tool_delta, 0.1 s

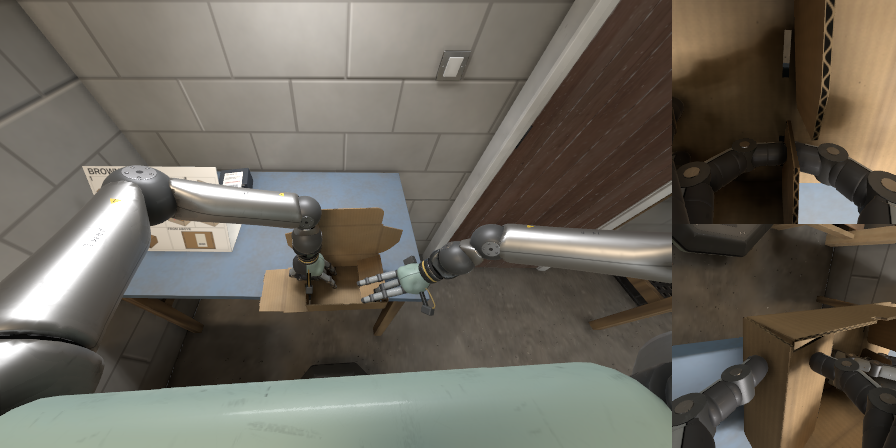R 143 644 246, -59 81 -5, -79 -58 -19, 31, tips 0 -22 145, 23 95 135, 0 27 146, -23 95 136. L -86 688 310, -6 100 -1, -100 -6 -2, 0, tips 0 11 129, 23 -81 144, 0 -5 130, -23 -82 143. Base. Head -3 52. Camera 707, 0 79 62, 100 0 0

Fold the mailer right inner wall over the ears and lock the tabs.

R498501505509503497498t500501500i500498501m500499500r500499501 L502500513491500499500t500481486i500503501m500528474r500503501 B500500500 E499499
